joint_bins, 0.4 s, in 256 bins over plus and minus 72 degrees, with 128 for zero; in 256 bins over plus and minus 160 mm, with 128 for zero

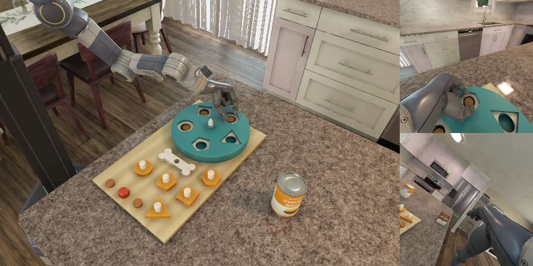R joints -55 19 48 134 4 -69 -16, 484 -101 238, 65 17 -74, 72 19 67, 96, tips 15 -12 123, 21 106 124, 4 106 125, -13 107 122, -28 104 102. L joints 65 38 -51 87 -4 -74 94, 540 532 60, 58 3 -82, 5 -100 0, 15, tips 16 -25 124, 15 -67 126, 7 -45 66, -10 -41 59, -21 -41 53. Torso joints 602. Base. Camera 1063 -6 720, -55 43 -71, 62 79 0

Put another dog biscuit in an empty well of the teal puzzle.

128 128 128 128 128 128 128 255 128 128 128 128 128 128 128 128 128 128 128 128 128 128 128 126 131 130 133 130 120 127 54 128 129 128 128 125 128 128 129 133 128 129 132 128 128 130 128 128 128 128
